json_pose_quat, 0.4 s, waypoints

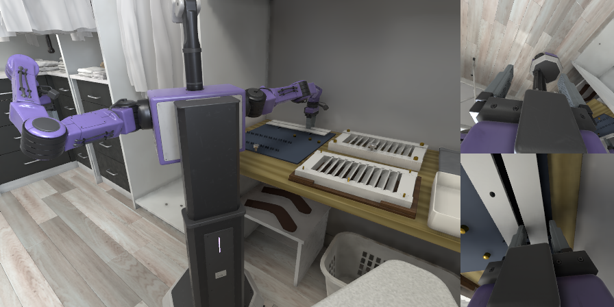R 361 -780 36, 0 0 -100, 49 -87 0, 49. L 147 536 250, 0 0 -100, 77 -64 0, 94. Base. Camera -890 210 528, 86 -31 -40, -35 -94 -2
{"right": {"position": [0.361, -0.780, 0.036], "rotation": [0.001, 0.967, 0.256, 0.000], "gripper": 0.049}, "left": {"position": [0.147, 0.536, 0.250], "rotation": [0.000, 0.904, 0.426, -0.002], "gripper": 0.094}, "base": [0.000, 0.000, 0.000]}

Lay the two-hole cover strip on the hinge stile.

{"right": {"position": [0.360, -0.781, 0.033], "gripper": 0.009}}
